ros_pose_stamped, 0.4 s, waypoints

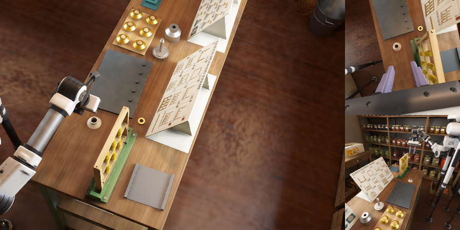R 546 146 1127, 2 32 -95, 100 -1 1, 39. Base. Camera 912 -484 2404, -6 49 -87, 94 32 12
pose: {position: {x: 0.5462, y: 0.1457, z: 1.1268}, orientation: {x: -0.700, y: -0.696, z: -0.119, w: 0.108}}
gripper: {position: 0.0389}
base: {forward: 0.0000, left: 0.0000, turn_left: 0.000}

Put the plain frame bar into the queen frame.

pose: {position: {x: 0.5020, y: 0.1460, z: 1.1356}, orientation: {x: -0.699, y: -0.697, z: -0.115, w: 0.108}}
base: {forward: -0.0002, left: 0.0002, turn_left: 0.000}
